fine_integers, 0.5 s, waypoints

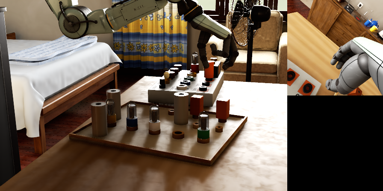R 728 79 147, 0 2 -100, 99 11 1, 41, tips 19 26 149, 31 86 150, 8 86 150, -13 48 80. Camera 911 -1252 433, -29 91 -28, 95 30 -2
72814,7923,14698,-20931,-23279,-291,4084,1934,2614,14890,3111,8635,14974,810,8581,14958,-1340,4823,7972

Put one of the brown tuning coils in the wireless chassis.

77356,-7785,11426,-23974,-20346,38,4049,1903,2654,14869,3108,8594,14940,808,8659,14938,-1342,4823,7916
